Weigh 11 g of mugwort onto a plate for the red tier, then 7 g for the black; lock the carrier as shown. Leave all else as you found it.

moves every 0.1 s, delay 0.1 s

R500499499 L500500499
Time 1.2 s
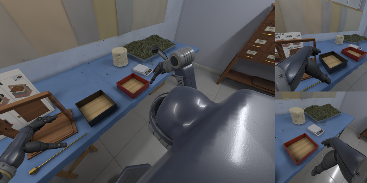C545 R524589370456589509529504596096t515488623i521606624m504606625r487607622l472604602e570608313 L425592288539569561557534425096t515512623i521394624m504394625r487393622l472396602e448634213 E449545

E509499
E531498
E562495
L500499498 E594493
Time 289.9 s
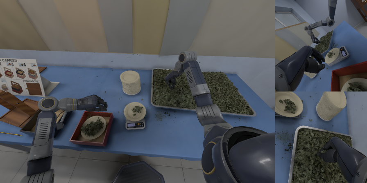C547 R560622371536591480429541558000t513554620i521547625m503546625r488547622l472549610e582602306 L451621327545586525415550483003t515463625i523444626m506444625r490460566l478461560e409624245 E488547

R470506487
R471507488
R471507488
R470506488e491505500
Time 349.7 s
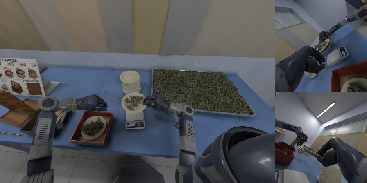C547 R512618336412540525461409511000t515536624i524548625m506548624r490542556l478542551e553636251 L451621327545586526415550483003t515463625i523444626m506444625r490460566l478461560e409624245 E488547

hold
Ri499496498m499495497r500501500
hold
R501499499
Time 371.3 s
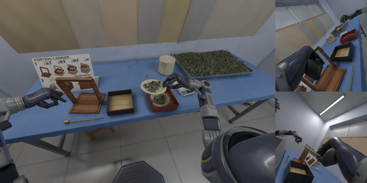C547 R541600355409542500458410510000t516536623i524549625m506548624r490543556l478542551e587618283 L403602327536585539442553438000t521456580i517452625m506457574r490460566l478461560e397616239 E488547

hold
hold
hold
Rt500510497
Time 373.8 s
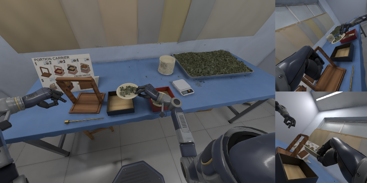C547 R497617355420545540460410519000t515536624i523549625m506548624r490543556l478542551e560635259 L403602327536585539442553438000t521456580i517452625m506457574r490460566l478461560e397616239 E488547

R467512498502510499500
R470511497502509499500t501513496i498494498m499493496
R482506497501505500500t501514495i498493497m499492495
R495502499501502500500t501512496m499493496
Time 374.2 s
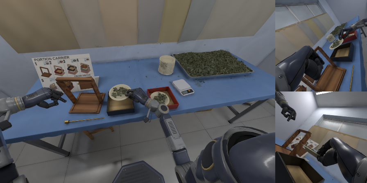C547 R483622355427544552461410522000t515536624i523549625m506548624r490543556l478542551e555636253 L403602327536585539442553438000t521456580i517452625m506457574r490460566l478461560e397616239 E488547

Rt500510497i499496499m499494497
R502499499
Rt501511496i500498499
hold
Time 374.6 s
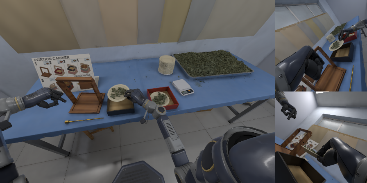C547 R481622355428544553462410522000t515535624i523547625m507547624r490543556l478542551e554636253 L403602327536585539442553438000t521456580i517452625m506457574r490460566l478461560e397616239 E488547

hold
hold
hold
R502499500
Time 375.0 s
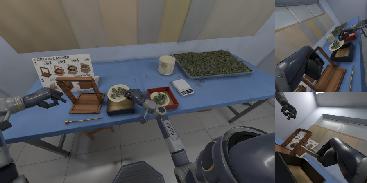C547 R481622355428544553462410522000t515535624i524547624m507547624r490543556l478542551e554636253 L403602327536585539442553438000t521456580i517452625m506457574r490460566l478461560e397616239 E488547

hold
hold
hold
R501504498497501502500
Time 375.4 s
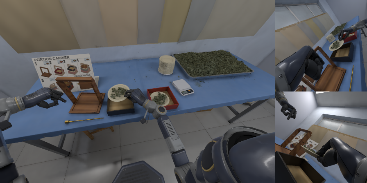C547 R482622355427544553462410522000t515535624i524547624m507547624r490543556l478542551e554636253 L403602327536585539442553438000t521456580i517452625m506457574r490460566l478461560e397616239 E488547

R500509497495503504500t502512497i499499500m498494496
R499511498494504504500
R499511498494503503500
R500512499494502499500
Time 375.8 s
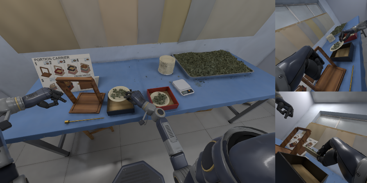C547 R481626354428544553467410530000t515536624i524549625m506547624r490543556l478542551e552636250 L403602327536585539442553438000t521456580i517452625m506457574r490460566l478461560e397616239 E488547

R500513500495501495500
R499513500495500493500
R499514501495500493500i499496498
R499514501495500493500
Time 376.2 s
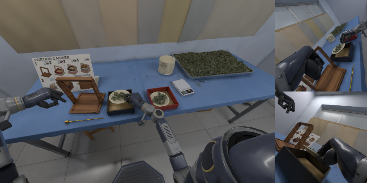C547 R480633354432554550461416538000t515536624i524549625m505547624r490543556l478542551e552636249 L403602327536585539442553438000t521456580i517452625m506457574r490460566l478461560e397616239 E488547

R499513501495500493500
R500507500
R501502499
hold
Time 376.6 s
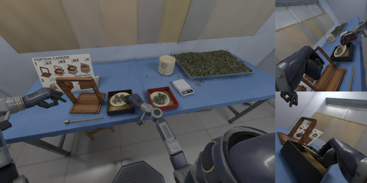C547 R480638355436561546455421542000t515535624i523548625m505547624r490543556l478542551e553636251 L403602327536585539442553438000t521456580i517452625m506457574r490460566l478461560e397616239 E488547

hold
hold
hold
R500504500498500498500t500510497i500498500m500495497
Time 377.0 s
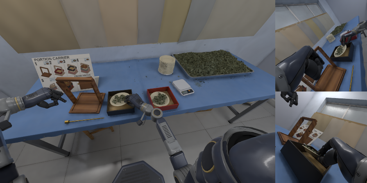C547 R480638355436561547455421542000t515535624i523548625m505547624r490543556l478542551e553636250 L403602327536585539442553438000t521456580i517452625m506457574r490460566l478461560e397616239 E488547

R499508500497500496500t500508498i500499500m500496498
R499509500497500495500t500506498m500498499l501500501
R500509500497500495500t500505498r500500501
R500507500496500495500t500504499m500498499r500499502l501499502
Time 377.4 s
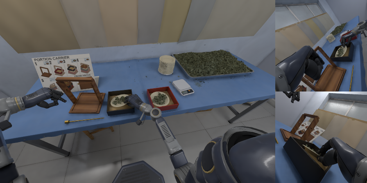C547 R480642355440567544450426545000t515536624i524549625m506548624r490543556l478542551e554636252 L403602327536585539442553438000t521456580i517452625m506457574r490460566l478461560e397616239 E488547

R500505500496500495500t500503499m500498499r500499502l501499502
R500503500497500495500r500499502l500499502e508499509
R500503500496500495500m500499500r500499502l500500502
R501503500496500495500
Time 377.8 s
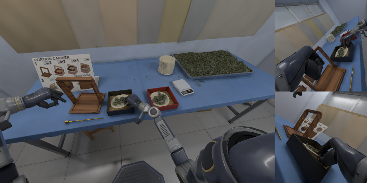C547 R479644355446574540445433549000t515534624i524549625m506548624r490542559l478540553e556636255 L403602327536585539442553438000t521456580i517452625m506457574r490460566l478461560e397616239 E488547

R500503499496500495500
R500503500496500495500
R500503500497500495500
R500503500497500495500
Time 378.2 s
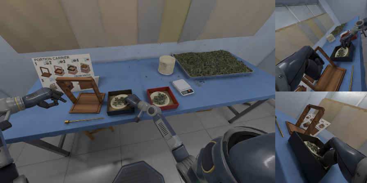C547 R479646355452580535440440553001t515533624i524549625m506549625r490541560l478541554e558635258 L403603327536585539442553438000t521456580i517452625m506457574r490460566l478461560e397616239 E488547

R501503500496500495500
R500503499496500495500
R500503499496500495500
R500503500496500494500
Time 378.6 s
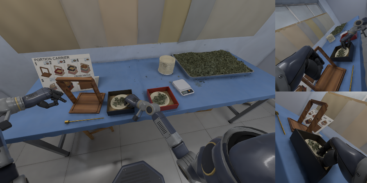C547 R479648355458585531436448556003t515531625i524549625m506549625r490541560l478541554e559635262 L403603327536585539442553438000t521456580i517452625m506457574r490460566l478461560e397616239 E488547

R501503500496500494500
R501503500496500495500
R500503499496500495500
R500503499496500495500
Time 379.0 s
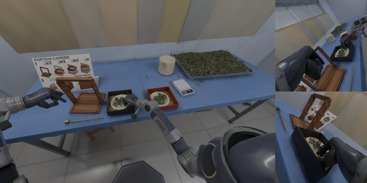C547 R479649355465590525432457559006t514529625i524549625m506550625r490541560l478541554e561634267 L403603327536585539442553438000t521456580i517452625m506457574r490460566l478461560e397616239 E488547

R501502500496500495500
R501502500496500494500
R500502500496500494500
R500502500496500494500t502511498i499498500m499495498
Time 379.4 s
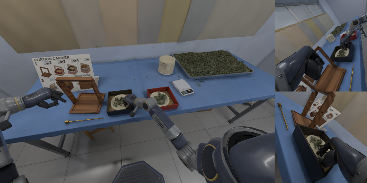C547 R479650355472594520429466561008t515528625i524550626m507551626r490541560l478541554e561632272 L403602327536585539442553438000t521456580i517452625m506457574r490460566l478461560e397616239 E488547

R501502499496500495500
R501502499497500497500
hold
hold
